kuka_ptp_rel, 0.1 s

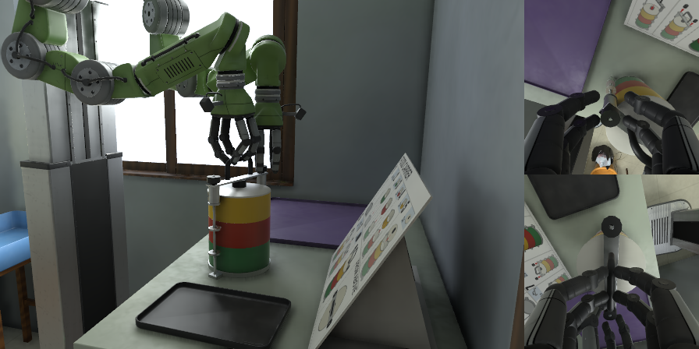R joints -11 -22 80 56 125 147 -36, 472 -97 253, 1 9 -100, -99 17 0, 4, tips 19 -10 143, 18 10 143, -18 8 143, -18 -12 144. L joints -25 -2 71 37 131 133 -87, 505 0 224, 0 0 -100, 46 -89 0, 31, tips 18 24 147, 18 -23 146, -18 -24 147, -18 24 146. Torso joints 838. Base. Camera 878 -874 384, -40 90 -19, 91 40 1

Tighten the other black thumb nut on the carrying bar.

R: GRIP(0.0)
R: SET_thumb({thumb_x 0.1, thumb_y -9.6, thumb_z 6.7})
R: SET_index({index_x 0.0, index_y 14.1, index_z 11.7})
R: SET_middle({middle_x 0.0, middle_y 14.1, middle_z 12.1})
R: SET_ring({ring_x 0.0, ring_y -15.9, ring_z 12.8})
L: PTP_REL {A1 0.43, A2 -0.04, A3 -0.69, A4 1.38, A5 -0.80, A6 1.22, A7 6.23}
L: GRIP(30.9)
